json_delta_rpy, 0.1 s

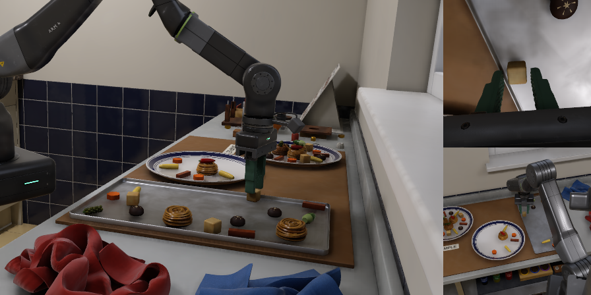R 598 327 47, 1 0 -100, 16 -99 0, 32. Base. Camera 1138 -518 356, -59 78 -22, 79 61 6

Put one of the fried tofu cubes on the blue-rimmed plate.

{"arm": {"position": {"x": 0.1, "y": 0.1, "z": -3.6}, "grip": 0.26}}
